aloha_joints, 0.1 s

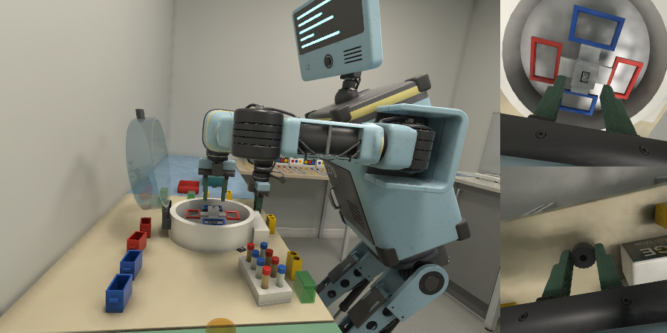R joints 107 40 -100 132 -108 83 -96, 344 -140 33, 1 0 -100, -18 98 0, 28. L joints 118 16 -93 92 89 -87 -3, 496 24 121, 0 0 -100, -98 -18 0, 45. Torso joints 395. Base. Camera 415 819 366, -3 -99 -17, -99 1 10
[2.051, 0.280, -1.615, 1.614, 1.562, -1.525, -0.059, 0.41, 1.865, 0.702, -1.753, 2.304, -1.891, 1.448, -1.683, 0.26, 0.395, 0.000, 0.000, 0.000]

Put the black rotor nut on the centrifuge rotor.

[2.061, 0.396, -1.589, 1.706, 1.576, -1.508, -0.100, 0.41, 1.961, 0.689, -1.672, 2.324, -1.741, 1.507, -1.693, 0.17, 0.394, 0.000, 0.000, 0.000]
